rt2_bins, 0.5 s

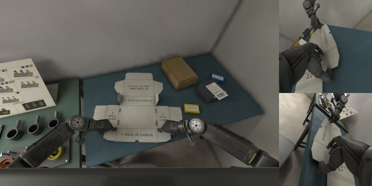R 321 -144 12, 2 14 -99, 19 97 14, 31, tips 14 8 91, 13 67 92, 5 36 63, -8 33 56, -18 33 50. L 328 170 8, 2 -13 -99, -16 98 -13, 31, tips 12 -9 92, 13 -67 91, 5 -37 62, -8 -33 56, -18 -33 50. Base. Head 0 56. Camera 123 0 704, 56 0 -83, 0 -100 0

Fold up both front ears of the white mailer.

0 128 153 160 128 128 128 215 128 131 128 128 124 127 128 128 126 128 128 126 128 128 126 127 107 161 128 128 128 208 128 126 128 128 131 127 128 128 127 128 128 127 128 128 128 128 128 128 128 128
